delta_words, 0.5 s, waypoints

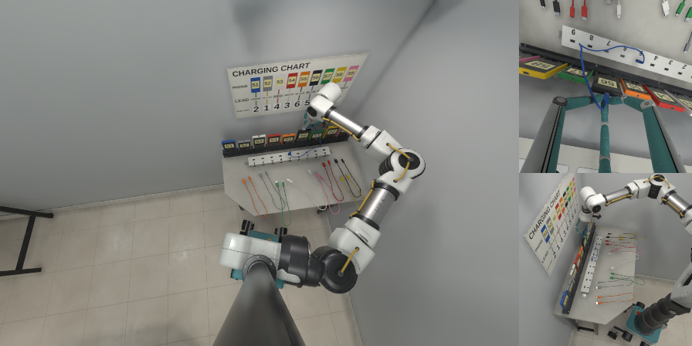R 250 890 613, -7 98 18, -99 -9 9, 4, tips 0 -10 199, 4 9 198, -5 1 197. Base. Camera 1080, 0 93 36, 100 0 0

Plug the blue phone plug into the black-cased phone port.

R down 1 ccw 3 close 1t500514495i486486493m513494495 B500500500
